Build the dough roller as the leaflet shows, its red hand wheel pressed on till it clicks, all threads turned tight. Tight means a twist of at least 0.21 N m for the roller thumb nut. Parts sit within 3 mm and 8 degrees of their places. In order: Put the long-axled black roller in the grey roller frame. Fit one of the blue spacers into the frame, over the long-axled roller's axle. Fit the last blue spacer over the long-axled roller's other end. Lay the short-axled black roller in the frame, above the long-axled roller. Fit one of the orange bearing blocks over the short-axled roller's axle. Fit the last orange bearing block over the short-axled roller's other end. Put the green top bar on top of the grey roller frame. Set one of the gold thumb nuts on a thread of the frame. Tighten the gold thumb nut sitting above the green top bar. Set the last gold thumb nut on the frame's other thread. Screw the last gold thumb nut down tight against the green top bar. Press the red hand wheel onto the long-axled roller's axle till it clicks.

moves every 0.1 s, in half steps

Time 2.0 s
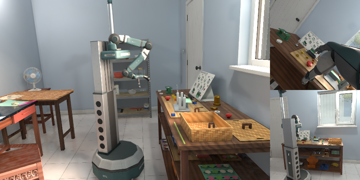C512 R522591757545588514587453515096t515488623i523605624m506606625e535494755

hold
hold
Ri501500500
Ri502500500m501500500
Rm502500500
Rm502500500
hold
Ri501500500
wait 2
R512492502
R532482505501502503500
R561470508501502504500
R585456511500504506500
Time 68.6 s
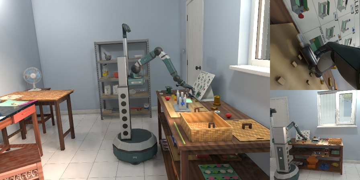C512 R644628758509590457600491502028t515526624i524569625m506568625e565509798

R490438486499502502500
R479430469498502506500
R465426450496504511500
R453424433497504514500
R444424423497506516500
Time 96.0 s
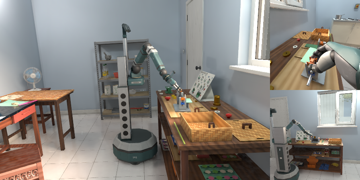C512 R600600696563577493488501401022t515528624i524565625m507565625e535496779

R500524500
R500526500
R500526500
R500522500
R498518499
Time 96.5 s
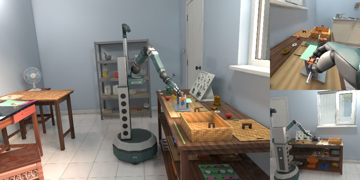C512 R600606696563577493488501401022t515528624i524565625m507565625e536500776

hold
Rt502508498m499497499
R502502501t502510497i499496499m499496499
Rt502509498m499497499
hold
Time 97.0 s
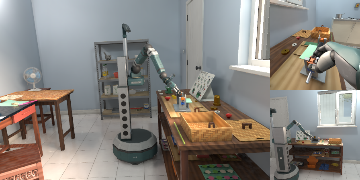C512 R600606696563577492488500401021t516528624i524565625m506564625e537500776

R502502501500500500500t500504499i500498499m500498499
Rt500499500i501500500m500501500
Rt500497500i500503500m500503500
Rt500496500i500505500m500505500
Rt500496500
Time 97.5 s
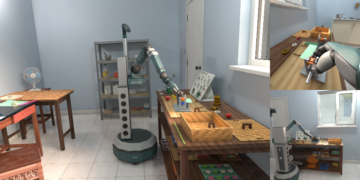C512 R600607696563577492488500401028t516525624i524569625m506567624e537500776

R500502500m500504501
Rt500499500m500504501
hold
R502492501m500504501
R502480501
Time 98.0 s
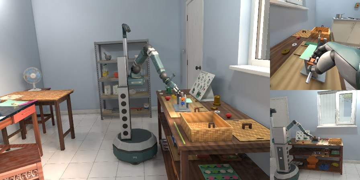C512 R600606696563577492488500401032t516523624i524570625m506570625e537500776

R504466501m500504501
R506456506500498500500m500501500
R520460522499492502500m500499500
R535470540498486506500
R552482565497480508500t499500500
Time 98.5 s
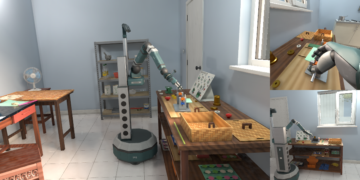C512 R605597702561579496495499400033t516523624i524570625m506571625e535495782

R567490587497474508500
R573494601497470509500
R573494608497468509500
R568494615497468509500
R567496618495468509500
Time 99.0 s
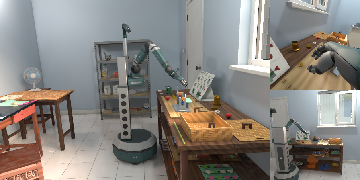C512 R622595729554584508522496402032t515523624i524570625m506571625e540490792

R562496621494466511500
R556496625494466511500
R549494627495466509500
R542494629495466509500
R537494631493464508500
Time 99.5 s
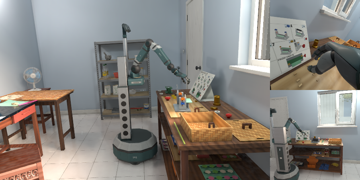C512 R634594762542589518551493414032t515523624i524570625m506571625e543487804

R532496634493464508500
R525496636493464508500
R517496635493464508500
R510494635491462507500
R505496637491462507500
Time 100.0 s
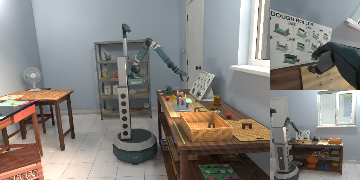C512 R638593796528594522577492437032t515523624i524570625m506571625e542483816

R497494637491462507500
R490496638491462507500
R482494638492460506500
R476496638490460505500
R468494635490460505500
